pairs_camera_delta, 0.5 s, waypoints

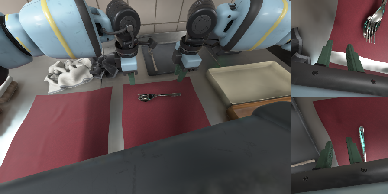R 141 -92 452, -1 54 84, 15 83 -53, 30. L -56 -77 438, 0 55 84, 14 83 -54, 30. Base. Head -14 57. Camera 393, 0 -54 -84

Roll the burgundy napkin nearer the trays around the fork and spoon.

R: position x=+12 y=-2 z=+20 rotation rx=+0.2 ry=+0.2 rz=-0.1 grip=+1 | L: position x=+9 y=+8 z=+20 rotation rx=+0.1 ry=+0.1 rz=+0.0
